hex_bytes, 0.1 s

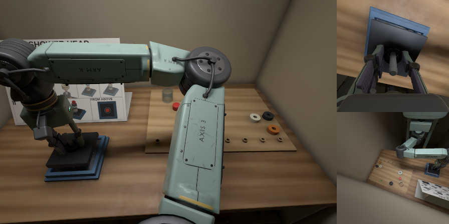R -279 383 275, 0 100 0, 94 0 34, 36. Base. Head -3 43. Camera 464, 0 69 73, 100 0 0

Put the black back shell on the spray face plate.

801800848800800800BEC800800800800800
